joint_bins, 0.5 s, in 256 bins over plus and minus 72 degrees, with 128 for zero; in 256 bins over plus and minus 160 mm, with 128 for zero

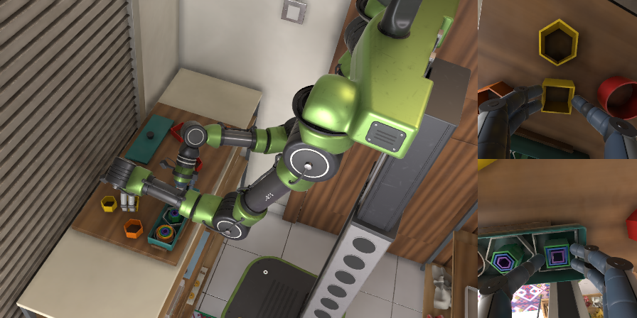R joints -34 13 87 33 -83 117, 459 86 904, 0 -3 -100, 13 -99 3, 35, tips 0 -26 145, 12 26 147, -12 26 147. L joints 5 16 80 37 -82 111, 596 191 895, -1 1 -100, 45 -89 -2, 39, tips 0 28 145, 12 -28 147, -12 -28 147. Torso joints 721. Base. Camera 5 901 2162, 22 -62 -75, -89 -44 11

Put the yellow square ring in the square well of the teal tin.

128 128 133 128 124 131 88 128 124 128 128 132 128 128 132 128 128 128 132 128 125 130 48 128 128 128 128 128 128 128 128 128 128 128 128 128
